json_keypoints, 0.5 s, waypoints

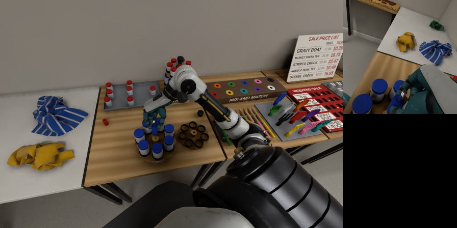R 363 -194 171, -24 21 -95, 57 82 4, 8, tips 15 30 124, 16 63 125, 7 44 66, -10 41 59, -21 41 53. Base. Head -37 48. Camera 81 -52 630, 49 -39 -78, -59 -80 3
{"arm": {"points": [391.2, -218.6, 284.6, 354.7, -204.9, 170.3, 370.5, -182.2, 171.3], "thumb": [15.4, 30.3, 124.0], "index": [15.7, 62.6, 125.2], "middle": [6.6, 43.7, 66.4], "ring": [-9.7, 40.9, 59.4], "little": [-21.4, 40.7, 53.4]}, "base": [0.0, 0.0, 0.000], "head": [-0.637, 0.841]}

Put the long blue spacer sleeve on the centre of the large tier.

{"arm": {"points": [390.6, -218.5, 245.0, 353.6, -206.1, 130.6, 370.7, -181.5, 131.6], "thumb": [15.4, 28.2, 124.1], "index": [15.5, 64.8, 125.3], "middle": [6.6, 43.7, 66.3], "ring": [-9.8, 41.0, 59.3], "little": [-21.1, 40.7, 53.2]}, "base": [-0.1, -0.2, 0.000]}
